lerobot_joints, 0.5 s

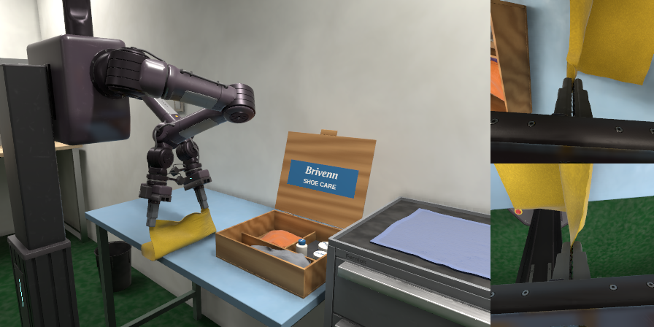R joints 76 23 -119 123 -70 -12 7, 179 -101 110, -29 -10 -95, 5 -100 8, 2. L joints 88 8 -126 93 -30 -2 -6, 402 -93 109, 0 -41 -91, -2 91 -41, 2. Torso joints 861. Base. Camera -363 -1035 523, 71 68 -21, 69 -72 0
{"right_j1.pos": 75.9, "right_j2.pos": 23.0, "right_j3.pos": -119.3, "right_j4.pos": 123.2, "right_j5.pos": -70.1, "right_j6.pos": -12.3, "right_j7.pos": 6.6, "right_grip.pos": 2, "left_j1.pos": 87.8, "left_j2.pos": 8.3, "left_j3.pos": -125.9, "left_j4.pos": 93.4, "left_j5.pos": -29.8, "left_j6.pos": -2.0, "left_j7.pos": -5.7, "left_grip.pos": 2, "t1.pos": 860.5, "forward.pos": 0.0, "left.pos": 0.0, "turn_left.pos": 0.0}

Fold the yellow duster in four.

{"right_j1.pos": 73.5, "right_j2.pos": 3.4, "right_j3.pos": -122.7, "right_j4.pos": 108.3, "right_j5.pos": -73.3, "right_j6.pos": -6.9, "right_j7.pos": 12.5, "right_grip.pos": 0, "left_j1.pos": 78.6, "left_j2.pos": 21.5, "left_j3.pos": -125.7, "left_j4.pos": 94.4, "left_j5.pos": -19.0, "left_j6.pos": -2.2, "left_j7.pos": -21.1, "left_grip.pos": 0, "t1.pos": 859.1, "forward.pos": -0.1, "left.pos": -0.1, "turn_left.pos": 0.0}
